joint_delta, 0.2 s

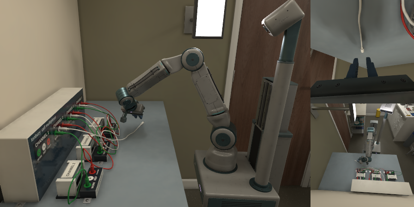R joints 17 22 16 106 -50 77 -51, 486 -181 72, -21 -67 -71, 96 -29 -1, 20. Torso joints 369. Base. Camera 344 945 530, 4 -95 -32, -100 -5 2

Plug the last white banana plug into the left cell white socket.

R503509494519485474515500 B500500500
